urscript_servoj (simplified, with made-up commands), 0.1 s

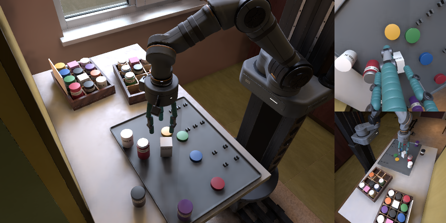R joints -49 70 36 86 -19 67 50, 550 -33 113, 0 0 -100, -100 -1 0, 62. Torso joints 718. Camera 853 464 779, -38 -58 -72, -84 53 2
servoj([-0.8495, 1.2218, 0.6368, 1.5040, -0.3230, 1.1730, 0.8642])
rq_move(132)
set_torso([0.718])

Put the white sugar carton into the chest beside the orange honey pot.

servoj([-0.9052, 1.2072, 0.6573, 1.5168, -0.2993, 1.1298, 0.9495])
